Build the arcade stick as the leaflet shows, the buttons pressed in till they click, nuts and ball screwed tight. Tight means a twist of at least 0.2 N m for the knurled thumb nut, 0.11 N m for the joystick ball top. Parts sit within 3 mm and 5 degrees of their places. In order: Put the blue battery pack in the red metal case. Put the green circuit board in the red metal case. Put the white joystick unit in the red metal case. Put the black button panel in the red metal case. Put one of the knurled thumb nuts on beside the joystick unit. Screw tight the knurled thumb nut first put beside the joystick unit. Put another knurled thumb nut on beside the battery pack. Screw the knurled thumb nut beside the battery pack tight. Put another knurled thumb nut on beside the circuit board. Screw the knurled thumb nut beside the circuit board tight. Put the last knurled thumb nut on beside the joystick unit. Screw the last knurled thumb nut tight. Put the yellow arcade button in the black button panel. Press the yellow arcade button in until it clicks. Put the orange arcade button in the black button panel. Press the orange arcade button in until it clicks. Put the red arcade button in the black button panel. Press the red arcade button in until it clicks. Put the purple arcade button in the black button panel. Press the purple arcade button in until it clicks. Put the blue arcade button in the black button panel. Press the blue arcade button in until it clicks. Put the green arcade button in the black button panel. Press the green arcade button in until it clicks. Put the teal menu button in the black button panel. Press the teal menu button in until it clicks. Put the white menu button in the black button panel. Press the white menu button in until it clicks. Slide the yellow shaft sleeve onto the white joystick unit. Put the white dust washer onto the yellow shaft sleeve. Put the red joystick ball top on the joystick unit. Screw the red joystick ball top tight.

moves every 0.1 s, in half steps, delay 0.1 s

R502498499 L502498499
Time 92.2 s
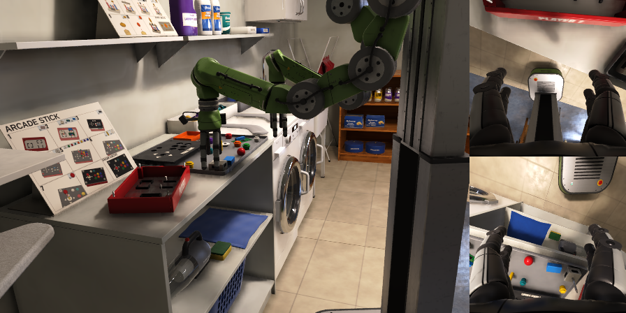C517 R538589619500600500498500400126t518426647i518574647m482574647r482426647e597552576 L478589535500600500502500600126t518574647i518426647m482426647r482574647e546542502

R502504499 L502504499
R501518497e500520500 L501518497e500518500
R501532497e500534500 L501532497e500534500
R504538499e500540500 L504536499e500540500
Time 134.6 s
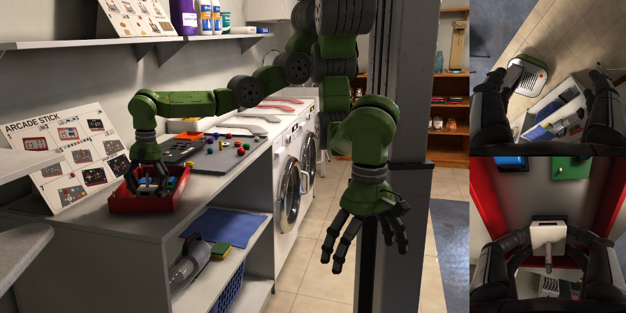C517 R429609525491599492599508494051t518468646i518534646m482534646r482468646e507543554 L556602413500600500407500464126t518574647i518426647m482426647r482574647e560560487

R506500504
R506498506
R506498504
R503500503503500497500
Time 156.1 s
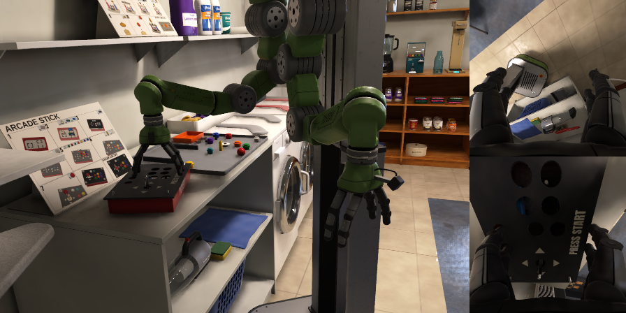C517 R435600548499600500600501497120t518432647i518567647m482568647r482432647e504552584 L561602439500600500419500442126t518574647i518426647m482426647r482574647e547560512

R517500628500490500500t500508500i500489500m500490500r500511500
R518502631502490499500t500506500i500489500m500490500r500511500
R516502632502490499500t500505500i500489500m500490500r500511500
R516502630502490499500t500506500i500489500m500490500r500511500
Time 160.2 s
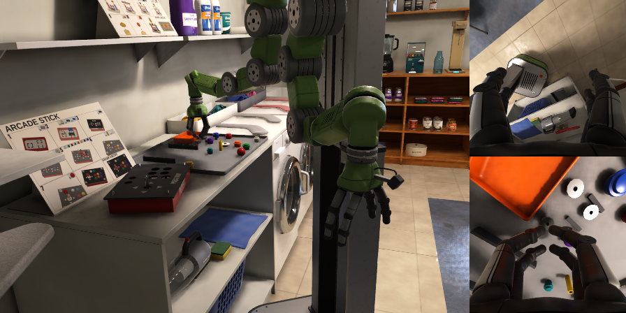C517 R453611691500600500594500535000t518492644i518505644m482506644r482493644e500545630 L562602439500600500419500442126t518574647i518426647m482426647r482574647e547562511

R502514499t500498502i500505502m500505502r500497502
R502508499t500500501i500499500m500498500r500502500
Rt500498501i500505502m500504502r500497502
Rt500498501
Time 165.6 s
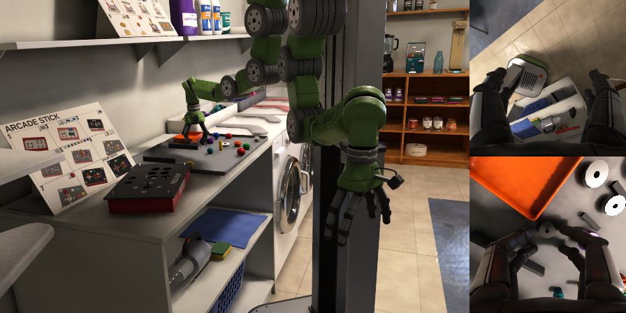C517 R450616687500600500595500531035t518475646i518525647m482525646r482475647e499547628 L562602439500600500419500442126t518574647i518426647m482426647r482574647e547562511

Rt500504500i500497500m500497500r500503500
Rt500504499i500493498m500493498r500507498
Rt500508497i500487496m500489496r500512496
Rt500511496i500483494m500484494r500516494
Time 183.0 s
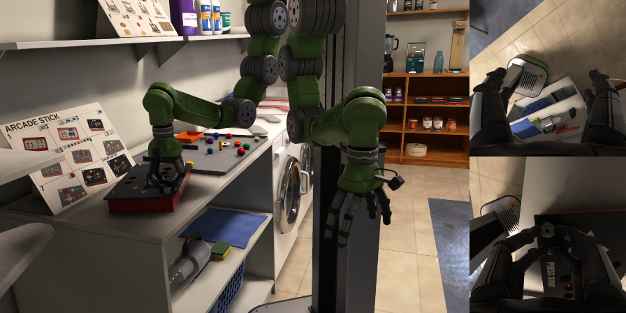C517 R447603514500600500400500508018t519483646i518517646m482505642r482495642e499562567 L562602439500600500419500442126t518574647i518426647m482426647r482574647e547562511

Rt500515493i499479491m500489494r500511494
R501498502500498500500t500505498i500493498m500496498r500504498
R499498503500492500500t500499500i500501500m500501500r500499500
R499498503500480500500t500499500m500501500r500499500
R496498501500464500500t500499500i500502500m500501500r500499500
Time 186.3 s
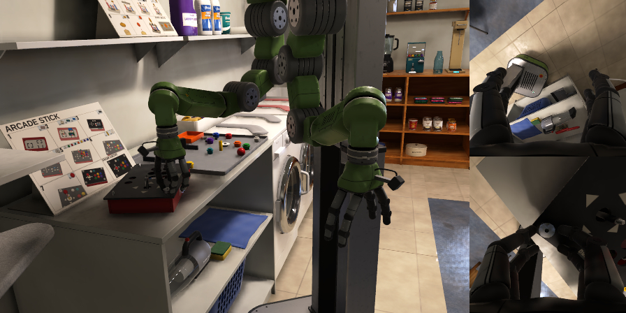C517 R450603513500600500433500574033t519476647i518524646m482524646r482477646e503548569 L562602439500600500419500442126t518574647i518426647m482426647r482574647e547562511

hold
hold
R503500501501502502500t500503500i500498500m500498500r500502500
R503500501501506502500t500508500i500492500m500492500r500508500
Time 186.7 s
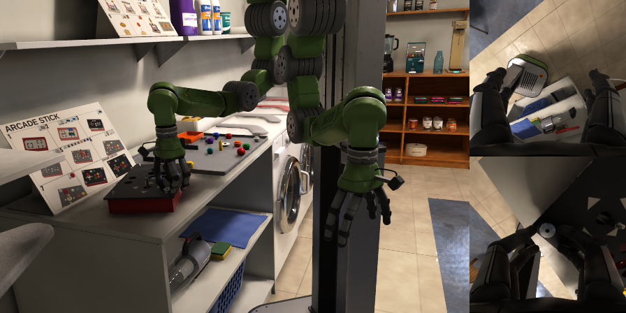C517 R450603513500600500433500574032t519476647i518524646m482524646r482477646e503548569 L561602439500600500419500442126t518574647i518426647m482426647r482574647e547562511

R504498501500516500500t500512500i500489500m500489500r500511500
R506498498500532500500t500503499i500496499m500496499r500504499
R506498492500566500500t500508496i500488495m500490495r500510495
R506500487500598500500t500515493i500478490m500481491r500518491
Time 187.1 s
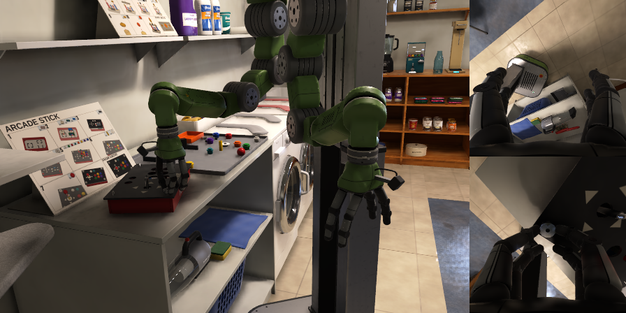C517 R451603512500600501456500590021t518482646i518518646m482514645r482486645e503549568 L562602439500600500419500442126t518574647i518426647m482426647r482574647e547562511

R506498485500612500500t500518491i500473487m500478489r500522489e497500491 Le500502500
R501498485501614502500m500485493r500515493
R497498484501614502500t500520491i500472487m500486493r500515493
R495496485499614503500t500520492
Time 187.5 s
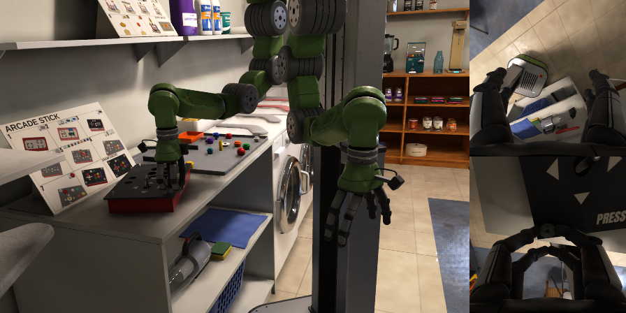C517 R451603508500600501538499592018t518483645i518517646m482506641r482495641e501550565 L562602439500600500419500442126t518574647i518426647m482426647r482574647e547562511

R492496488498614501500
R489498491500614500500
R487498494500614500500
R484498497501616502500
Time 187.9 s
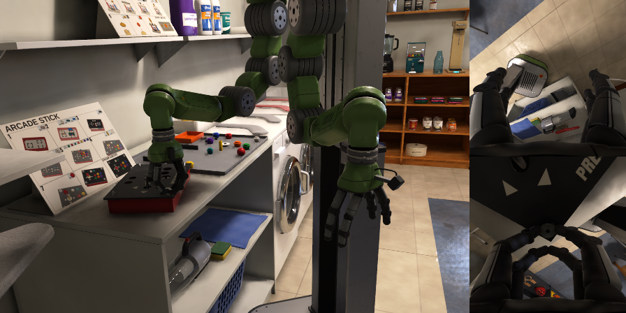C517 R448603505501600500595499532018t518483646i518517646m482506642r482495642e499552562 L561602439500600500419500442126t518574647i518426647m482426647r482574647e547562511

R484498501501616502500
R485498505500614500500
R486498507500614500500
R487498511500616500500
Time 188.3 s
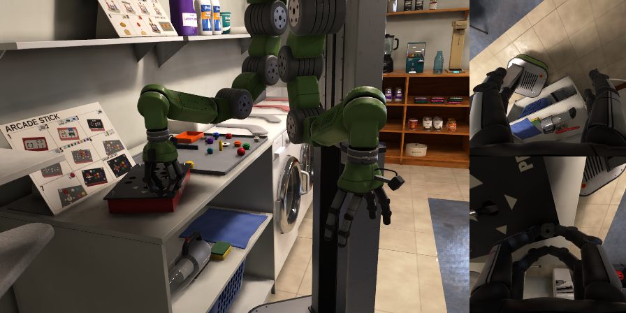C517 R444603506501600500585500448018t518483646i518517646m482506642r482495642e496553561 L562602439500600500419500442126t518574647i518426647m482426647r482574647e547562511

R490498514501614502500
R493498517501614502500
R496498518500614500500
R498498520500616500500
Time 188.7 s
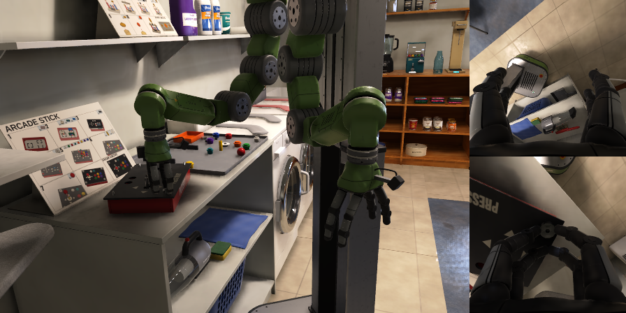C517 R442603509500600500517500401018t518483646i518517646m482506642r482495642e496555563 L562602439500600500419500442126t518574647i518426647m482426647r482574647e547562511

R503498520500616500500
R507498519500614500500
R510498516500614500500
R513498514500616500500
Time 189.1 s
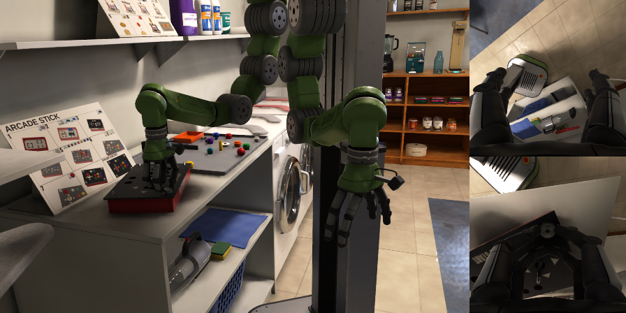C517 R443603513500600500436500423018t518483646i518517646m482506642r482495642e497558565 L562602439500600500419500442126t518574647i518426647m482426647r482574647e547562511

R517498511500614500500
R518498509500610500500
R515498506500592500500
R511498502500568500500
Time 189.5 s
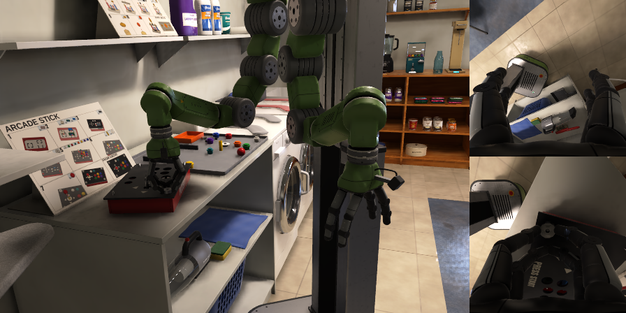C517 R447603514500600500400500498018t518483646i518517646m482506642r482495642e499561567 L562602439500600500419500442126t518574647i518426647m482426647r482574647e547562511

R507498502500536500500
R503498501500512500500
hold
hold
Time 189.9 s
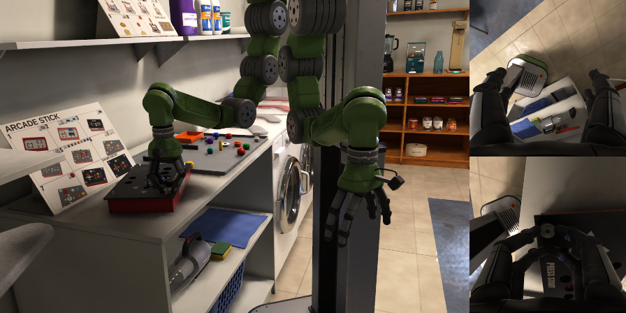C517 R447603514500600500400500508018t518483646i518517646m482506642r482495642e499561567 L562602439500600500419500442126t518574647i518426647m482426647r482574647e547562511

R501498502500496500500t500515494i499479491m500489495r500511495
R501498502500492500500t500505498i500492497m500496498r500504498
R499498503500480500500t500499500i500501500m500501500r500499500
R496498501500464500500t500499500i500501500m500501500r500499500
R492498501500432500500t500499500i500501500m500501500r500498500
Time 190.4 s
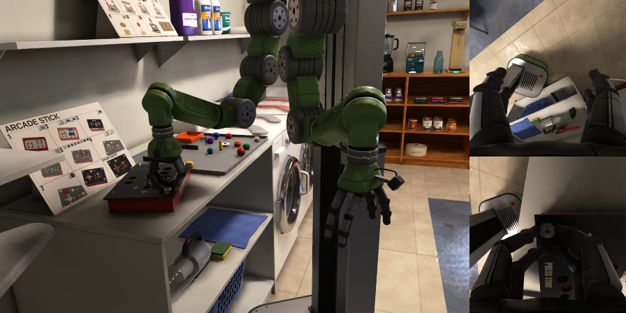C517 R447603514500600500400500497022t518481647i518519646m482508642r482494642e499561566 L561602439500600500419500442126t518574647i518426647m482426647r482574647e547562511

R487498498500402500500t500498500i500502500m500502500r500498500
R485500494498390501500t500495500i500505500m500507501r500492501
R487500492498386501500t500494500i500506500m500511503r500488503
R492498488500384500500t500497500i500503500m500511503r500488503
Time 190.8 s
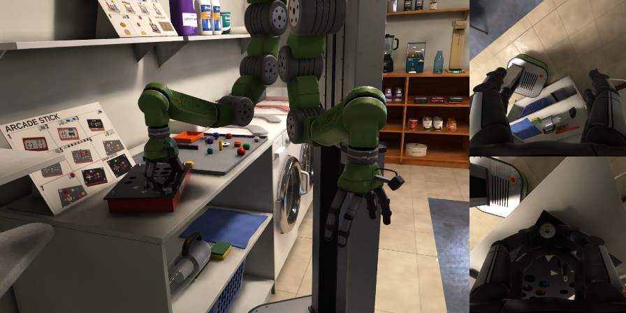C517 R444603513500600500427500431029t518477647i518522646m482512643r482489643e497559565 L561602439500600500419500442126t518574647i518426647m482426647r482574647e547562511

R495498485500386500500m500509503r500491503
R497498484500386500500t500501500i500499500r500494502
R501498485498386501500m500503501
R506498485498386501500
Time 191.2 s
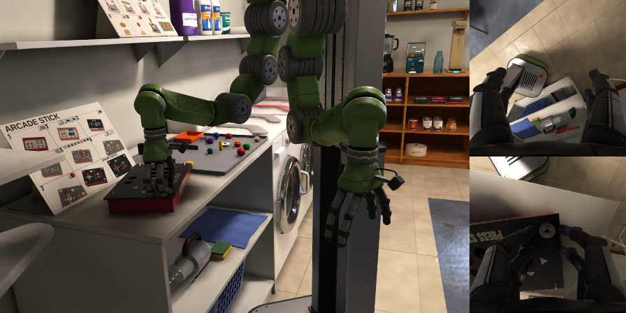C517 R442603509500600500515500401033t518476647i518524646m482523646r482477646e495556563 L562602439500600500419500442126t518574647i518426647m482426647r482574647e547562511

R510498486500386500500m500501500
R512498487500386500500r500499500
R514500491500386500500
R517500494500386500500
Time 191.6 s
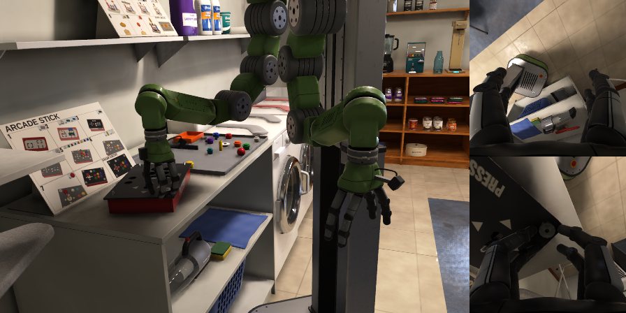C517 R444603506500600500579500438032t518476647i518524646m482523646r482476647e496554561 L562602439500600500419500442126t518574647i518426647m482426647r482574647e547562511

R518498496499386498500
R519498500499386498500
R518498504498386501500
R518498509498386501500
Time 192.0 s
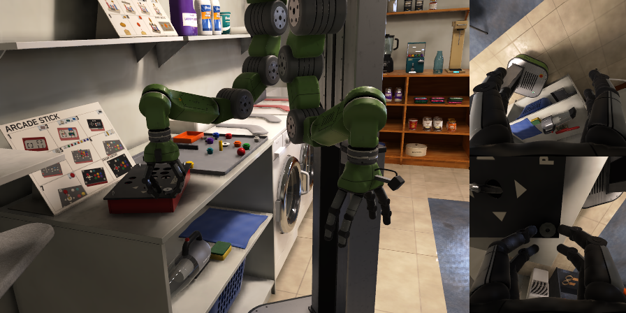C517 R448603505501600500598499519032t518476647i518524646m482523646r482476647e499553562 L562602439500600500419500442126t518574647i518426647m482426647r482574647e547562511

R517498513500386500500
R516500516500386500500
R512500517500386500500
R507498519500386500500
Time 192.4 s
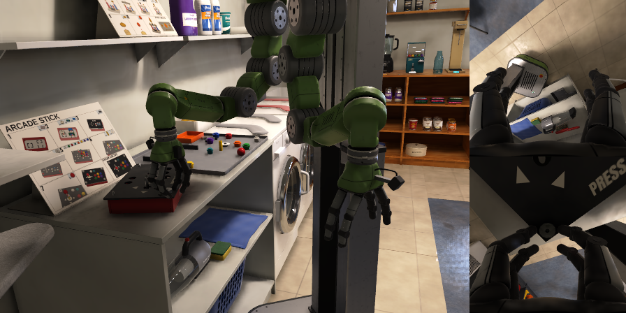C517 R451603508500600500549500587032t518476647i518524646m482523646r482476647e501551565 L562602439500600500419500442126t518574647i518426647m482426647r482574647e547562511

R505498520500386500500
R500498519499384498500
R496498518499390498500
R495500517500410500500
